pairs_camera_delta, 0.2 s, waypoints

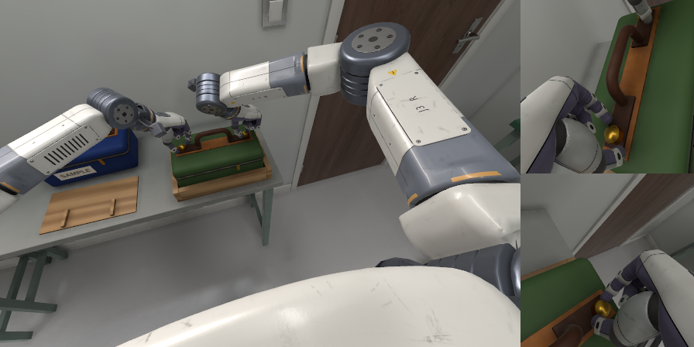R -51 -135 689, 0 59 81, 67 -60 44, 8, tips 15 29 124, 15 62 125, 6 44 72, -10 40 64, -21 39 58. L -243 -87 653, 0 59 81, -54 68 -50, 18, tips 15 -24 124, 15 -70 126, 6 -44 71, -10 -41 62, -21 -40 57. Base. Camera 633, 0 -59 -81

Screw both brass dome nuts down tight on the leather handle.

R: position x=+0 y=+0 z=-1 rotation rx=+0.0 ry=+13.5 rz=+18.6 grip=-8 thumb thumb_x=+2 thumb_y=+12 thumb_z=-3 index index_x=+2 index_y=-12 index_z=-4 middle middle_x=+0 middle_y=+0 middle_z=-3 ring ring_x=+0 ring_y=+0 ring_z=-3 little little_x=+1 little_y=+0 little_z=-2 | L: position x=-1 y=+0 z=-1 rotation rx=+0.0 ry=-12.5 rz=-17.1 grip=-1 thumb thumb_x=+0 thumb_y=+0 thumb_z=+0 index index_x=+0 index_y=+0 index_z=-1 middle middle_x=+0 middle_y=+0 middle_z=+3 ring ring_x=+0 ring_y=+0 ring_z=+1 little little_x=+0 little_y=+0 little_z=+2 | base forward=+0 left=+0 turn_left=+0.0
